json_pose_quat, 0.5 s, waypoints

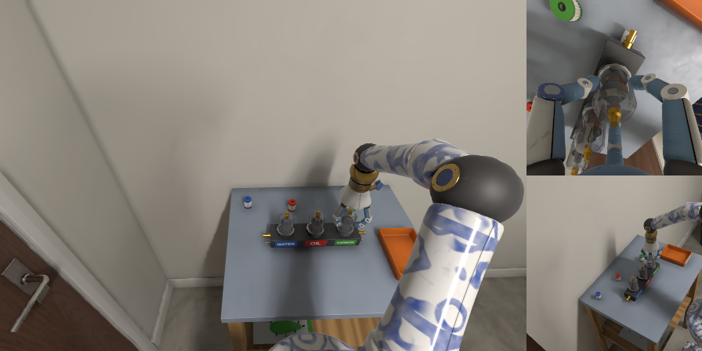R 545 -142 102, 0 0 -100, -100 9 0, 43, tips 0 -30 146, 26 15 146, -25 16 146. Base. Camera 25 148 750, 76 -2 -66, -3 -100 0
{"arm": {"position": [0.545, -0.142, 0.102], "rotation": [0.000, -0.674, 0.739, 0.000], "gripper": 0.043, "thumb": [0.000, -0.030, 0.146], "index": [0.026, 0.015, 0.146], "middle": [-0.025, 0.016, 0.146]}, "base": [0.000, 0.000, 0.000]}

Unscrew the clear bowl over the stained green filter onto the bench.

{"arm": {"position": [0.543, -0.141, 0.102], "rotation": [0.000, -0.661, 0.750, 0.005], "gripper": 0.049, "thumb": [0.000, -0.032, 0.146], "index": [0.027, 0.017, 0.146], "middle": [-0.028, 0.017, 0.146]}, "base": [0.000, 0.000, 0.001]}
